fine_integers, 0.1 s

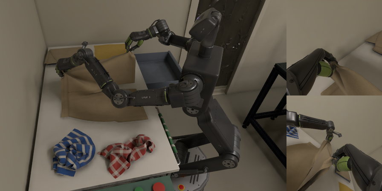R 433 -52 1098, 39 18 -90, 73 53 42, 0, tips 17 51 120, 21 63 126, 3 57 125, -12 52 122, -28 54 110. L 744 166 994, 29 -17 -94, -91 -35 -22, 0, tips 14 -49 120, 22 -61 126, 4 -60 126, -13 -54 122, -28 -55 110. Base. Camera 19 1001 1759, 21 -72 -66, -94 -34 6
43314,-5201,109767,13070,25021,5025,0,1723,5111,11985,2102,6286,12646,307,5722,12544,-1217,5218,12167,-2791,5399,10957,74374,16574,99427,-25033,17728,-5218,0,1367,-4925,11977,2241,-6074,12559,412,-6008,12585,-1269,-5381,12212,-2764,-5455,10952,0,0,0

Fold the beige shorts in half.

43301,-5209,109791,13072,25018,5041,0,2120,8075,9961,1988,3346,11303,466,4457,11905,-1218,5296,12168,-2783,5395,10958,74376,16574,99454,-25034,17720,-5223,0,2134,-7947,9973,1978,-3434,11347,513,-4461,11850,-1264,-5331,12193,-2764,-5449,10952,10,-21,-3
